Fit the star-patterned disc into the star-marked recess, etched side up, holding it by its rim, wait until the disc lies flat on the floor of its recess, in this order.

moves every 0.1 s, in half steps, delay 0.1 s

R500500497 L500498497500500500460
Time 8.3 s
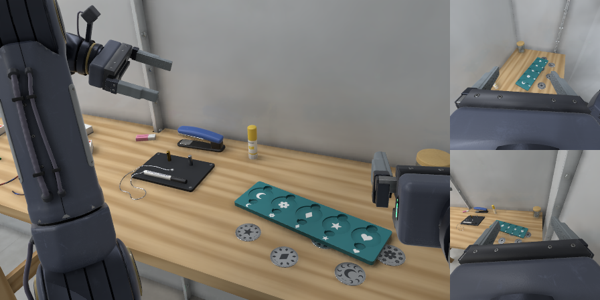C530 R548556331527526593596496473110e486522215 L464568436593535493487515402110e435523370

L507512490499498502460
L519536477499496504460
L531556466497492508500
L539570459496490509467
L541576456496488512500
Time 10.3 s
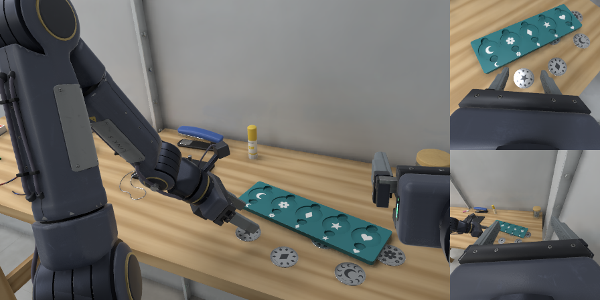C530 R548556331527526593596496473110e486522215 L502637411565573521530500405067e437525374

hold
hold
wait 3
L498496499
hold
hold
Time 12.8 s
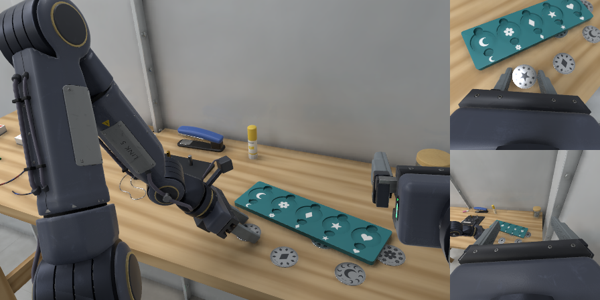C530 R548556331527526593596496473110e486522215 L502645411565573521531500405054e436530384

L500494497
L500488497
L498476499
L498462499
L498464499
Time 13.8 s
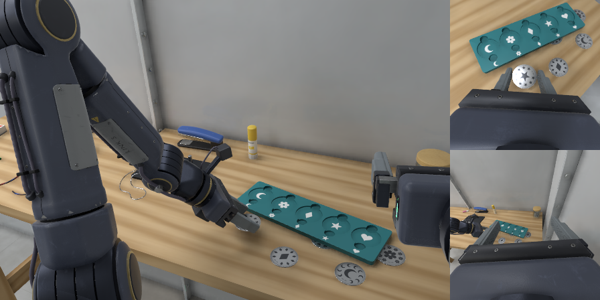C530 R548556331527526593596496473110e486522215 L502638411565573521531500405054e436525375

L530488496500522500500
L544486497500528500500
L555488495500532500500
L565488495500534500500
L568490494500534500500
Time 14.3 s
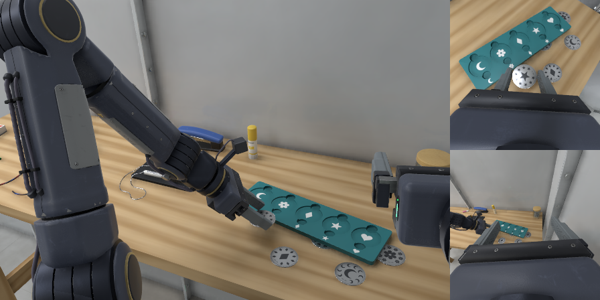C530 R548556331527526593596496473110e486522215 L513635410568574505508500400054e438528381

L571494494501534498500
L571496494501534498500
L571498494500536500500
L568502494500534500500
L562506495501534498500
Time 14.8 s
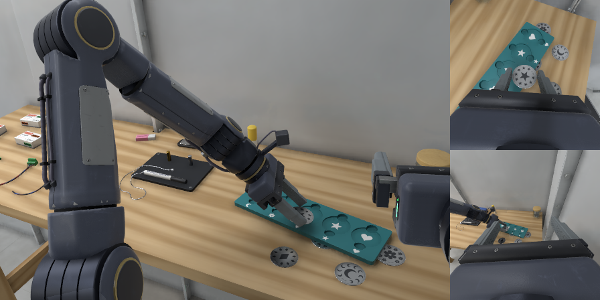C530 R548556331527526593596496473110e486522215 L533634409566574483475500403054e448536393

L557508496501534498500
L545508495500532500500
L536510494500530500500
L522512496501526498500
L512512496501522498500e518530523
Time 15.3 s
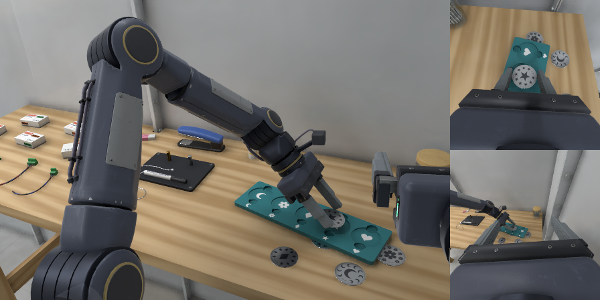C530 R548556331527526593596496473110e486522215 L546638408557573464447500415054e459546402

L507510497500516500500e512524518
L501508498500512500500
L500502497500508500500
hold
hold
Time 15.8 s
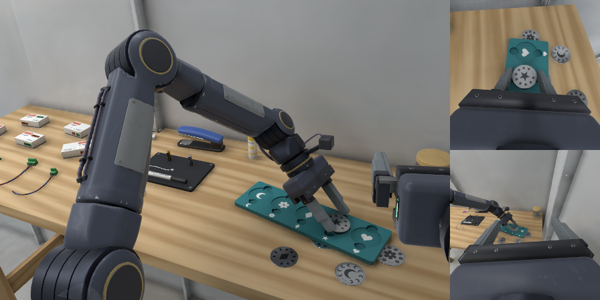C530 R548556331527526593596496473110e486522215 L548640408552573457436500423054e461550405

hold
L498500499496500495500
L499502502491500489500
L499502502487500484500
L499502502
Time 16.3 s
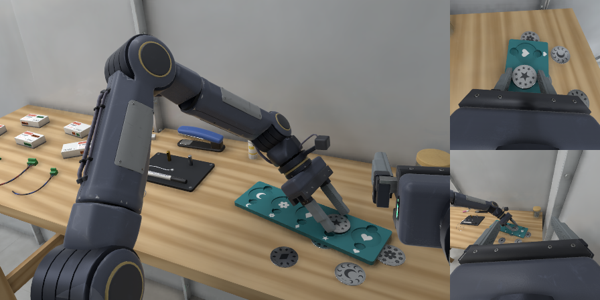C530 R548556331527526593596496473110e486522215 L548641408557567453436500423054e459553408

L498504499
L500504497
L500504497
L498504499
hold
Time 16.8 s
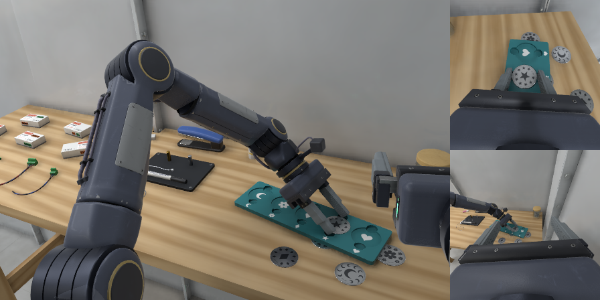C530 R548556331527526593596496473110e486522215 L548642408558566452436500423054e459555409

L498502499
L498498499
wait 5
L500498497500500500510
L500498497500500500503
L500496497
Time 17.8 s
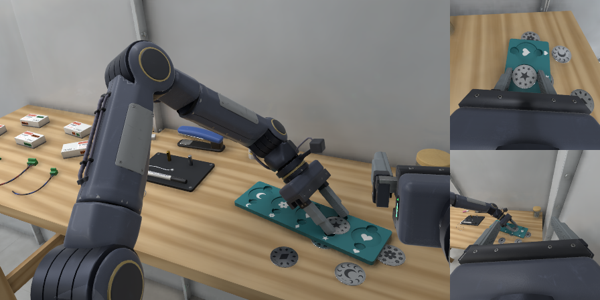C530 R548556331527526593596496473110e486522215 L548642408558566452436500423054e459555409

L498492499
L497484498
L497472498
L492460494500500500518
L480444491
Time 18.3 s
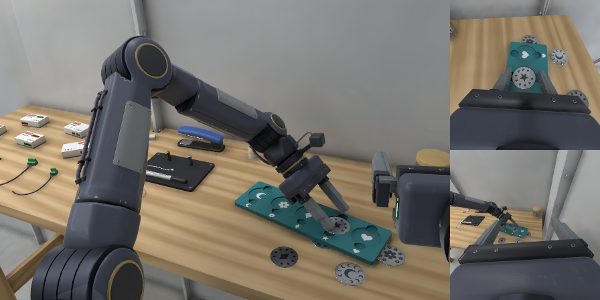C530 R548556331527526593596496473110e486522215 L547637408558566452437500423057e457551406

L468434490501500498538
L460432487
L459442486
L469460488
L483478493
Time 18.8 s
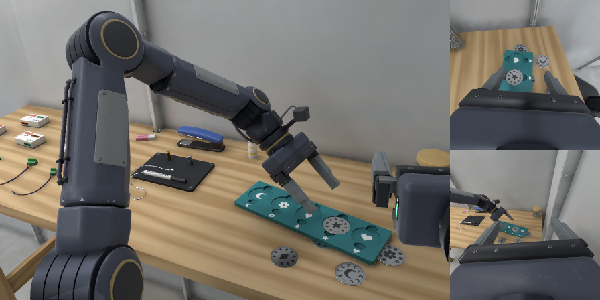C530 R548556330527526593596496473110e486522215 L538621405559566453437501423095e449539397

L493490495
L497496498
hold
hold
hold
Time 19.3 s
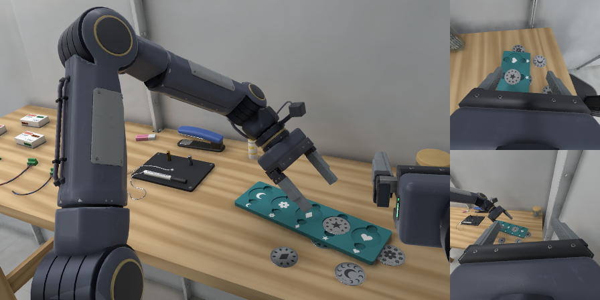C530 R548556331527526593596496473110e486522215 L537620405559565452437501423095e448538396

hold
hold
hold
hold
hold
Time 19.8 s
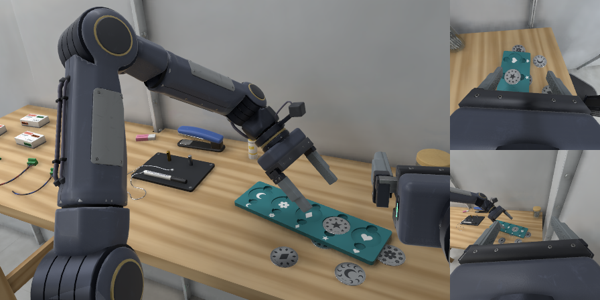C530 R548556331527526593596496473110e486522215 L537620405559565452437501423095e448538396

hold
hold
hold
hold
hold
